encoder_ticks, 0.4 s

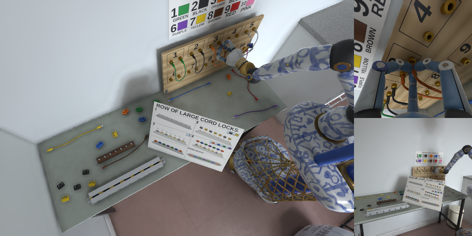R joints -55 44 -11 107 -137 53 -14, 611 378 285, 97 21 -16, -15 -4 -99, 6, tips 0 -10 131, 10 5 132, -10 6 132. Torso joints 587. Base. Camera -27 850 1016, 38 -16 -91, -29 -96 4
1421,2545,1925,3267,485,2654,1886,6,0,-10,131,10,5,132,-10,6,132,587,0,0,2048

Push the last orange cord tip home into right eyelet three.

1432,2556,1923,3243,479,2637,1883,0,0,2,122,-10,-3,116,8,-4,116,587,0,0,2048
